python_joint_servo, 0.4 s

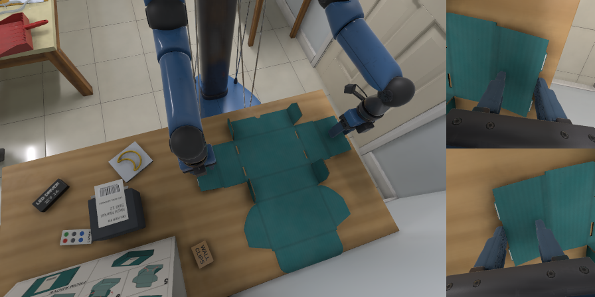R joints 6 15 71 6 -87 -5, 525 -236 34, 0 11 -99, 2 99 11, 46. L joints 8 17 69 6 -87 -9, 532 253 35, 0 -11 -99, 1 99 -11, 46. Torso joints 785. Base. Camera 712 -263 699, -32 15 -93, 29 95 6
right.servo_j([0.101, 0.270, 1.246, 0.110, -1.526, -0.089])
right.gripper.move(0.046)
left.servo_j([0.135, 0.300, 1.206, 0.107, -1.522, -0.153])
left.gripper.move(0.046)
torso.move(0.785)
base.move(0.000, 0.000, 0.000)

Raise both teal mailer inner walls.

right.servo_j([0.136, 0.272, 1.313, 0.267, -1.620, -0.112])
right.gripper.move(0.044)
left.servo_j([0.170, 0.302, 1.271, 0.263, -1.622, -0.176])
left.gripper.move(0.044)
